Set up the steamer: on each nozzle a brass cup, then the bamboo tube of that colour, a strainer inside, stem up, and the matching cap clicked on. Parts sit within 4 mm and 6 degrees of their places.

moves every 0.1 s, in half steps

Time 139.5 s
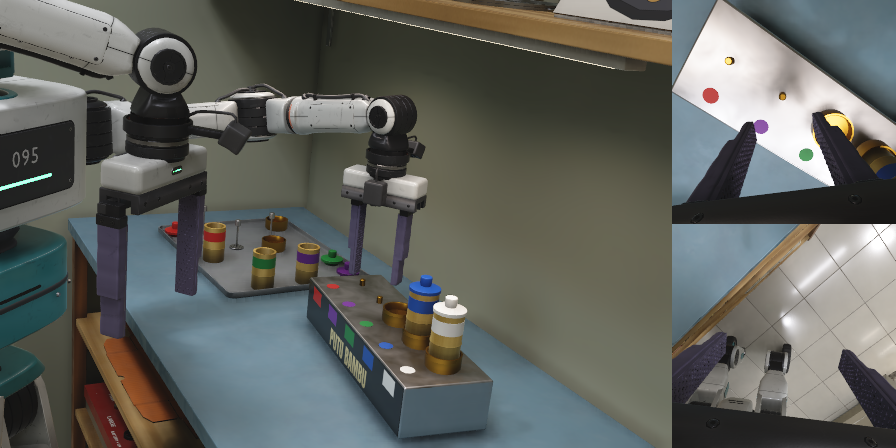C517 R457598466500600500463500407128e390514437 L523626587501600500589499454061e467573631

L427512587
L427516587
L427514587
L428514588
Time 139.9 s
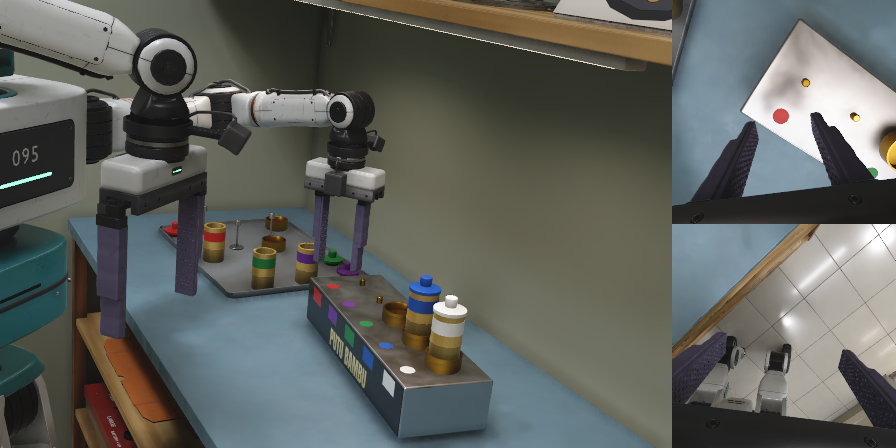C517 R457598466500600500463500407128e390514437 L507629606501600500589499454060e449575648

L430514587
L429514586
L429514586
L429514586e403502531
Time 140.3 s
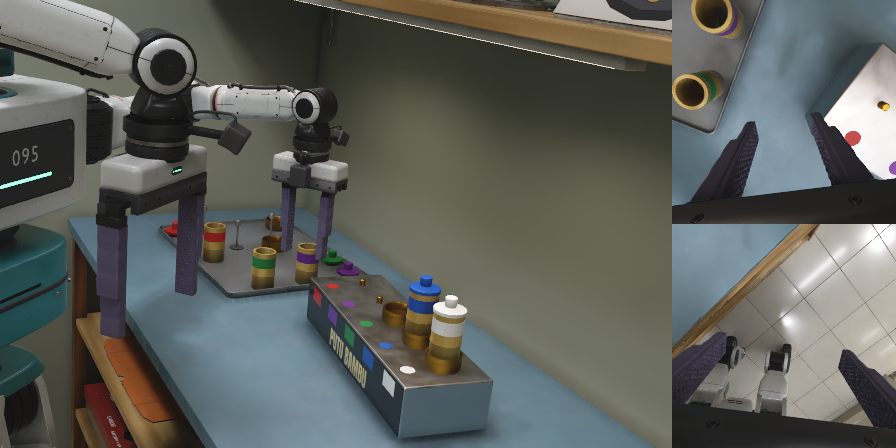C517 R457598466500600500463500407128e390514437 L492633625501600500589499454060e428575658

L429514586e404504523
L432514583e410504515
L438512575e420502508
L452510559e438502504
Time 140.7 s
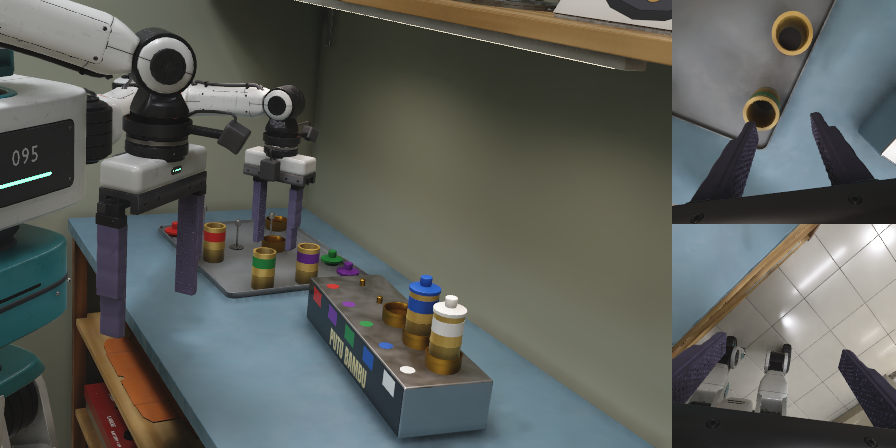C517 R457598466500600500463500407128e390514437 L478635642501600500589499454060e408576662

L466506540e460502500
L482502521
hold
L500500500
hold
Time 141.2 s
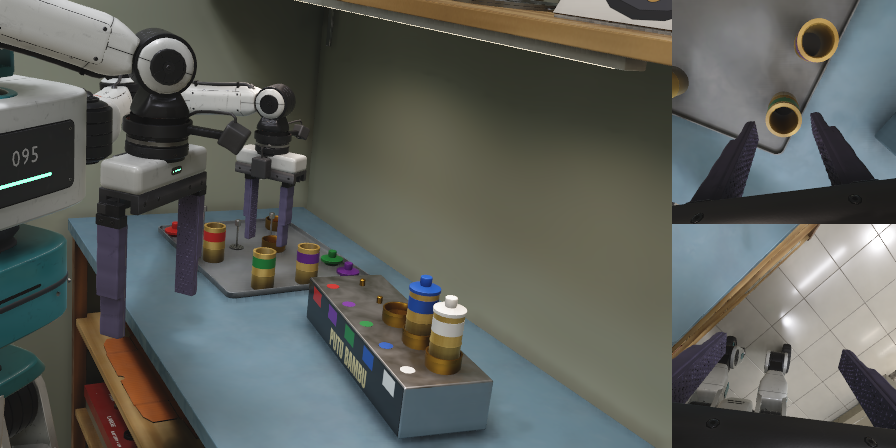C517 R457598466500600500463500407128e390514437 L475636646500600500589500454060e402576662

L500504500
L500514500
L501526502
L501538502
